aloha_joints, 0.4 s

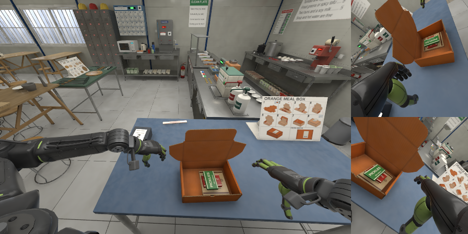R joints 41 78 -50 137 56 -62 40, 377 -246 159, -1 0 -100, 94 35 0, 96, tips 15 -36 106, 21 130 107, 4 130 108, -13 131 104, -31 125 83. L joints 58 75 -73 133 63 -49 20, 372 205 130, 0 -1 -100, -75 67 -1, 54, tips 15 -13 124, 21 -82 125, 4 -82 125, -12 -83 122, -27 -84 109. Torso joints 445. Base. Camera 103 25 628, 76 23 -61, 29 -96 0
[1.019, 1.311, -1.282, 2.314, 1.092, -0.858, 0.354, 0.56, 0.015, -0.013, 0.124, 0.021, -0.082, 0.125, 0.004, -0.082, 0.125, -0.012, -0.083, 0.122, -0.027, -0.084, 0.109, 0.722, 1.365, -0.866, 2.390, 0.973, -1.077, 0.705, 1.00, 0.015, -0.036, 0.106, 0.021, 0.130, 0.107, 0.004, 0.130, 0.108, -0.013, 0.131, 0.104, -0.031, 0.125, 0.083, 0.445, 0.000, 0.000, 0.000]

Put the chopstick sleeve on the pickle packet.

[1.073, 1.254, -1.268, 2.079, 0.985, -0.937, 0.639, 0.57, 0.015, -0.012, 0.124, 0.021, -0.082, 0.125, 0.004, -0.082, 0.125, -0.012, -0.083, 0.122, -0.028, -0.084, 0.110, 0.725, 1.365, -0.865, 2.391, 0.977, -1.080, 0.704, 1.00, 0.015, -0.036, 0.107, 0.021, 0.129, 0.107, 0.004, 0.130, 0.108, -0.013, 0.131, 0.104, -0.030, 0.125, 0.083, 0.444, 0.000, 0.000, 0.000]
